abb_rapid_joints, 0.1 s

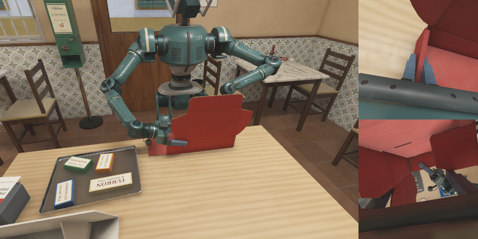R joints 47 41 -62 70 139 -64 87, 503 -112 934, -2 96 -28, -100 0 6, 110. L joints 73 42 -99 114 33 -65 90, 496 128 912, 59 -9 -80, 0 -99 11, 12. Torso joints 454. Base. Camera 1209 -272 1474, -83 17 -54, 20 98 1
T_ROB_R: MoveAbsJ [47.2,40.7,-62.3,70.3,139.1,-64.0,87.1], vmax, fine, tool0;
T_ROB_R: g_MoveTo 110.0;
T_ROB_L: MoveAbsJ [73.3,42.0,-99.5,113.8,32.9,-65.4,89.7], vmax, fine, tool0;
T_ROB_L: g_MoveTo 12.2;
Set_torso [453.9];
Set_base [0.0,0.0,0.0];

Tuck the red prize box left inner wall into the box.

T_ROB_R: MoveAbsJ [47.2,40.8,-62.3,70.3,138.9,-63.9,86.8], vmax, fine, tool0;
T_ROB_R: g_MoveTo 109.9;
T_ROB_L: MoveAbsJ [72.8,42.8,-98.8,114.3,32.7,-63.7,90.4], vmax, fine, tool0;
T_ROB_L: g_MoveTo 0.3;
Set_base [-0.2,0.0,0.0];
